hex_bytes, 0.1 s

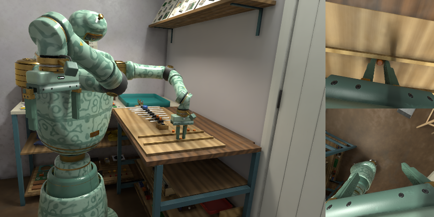R -259 169 540, 0 100 0, -47 0 -89, 110. L 118 406 1102, 0 100 0, -96 0 -30, 23. Base. Camera 440, 1 23 97, 100 -6 0

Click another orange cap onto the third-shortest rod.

800800800800800800000800800800800800800CA9800800800
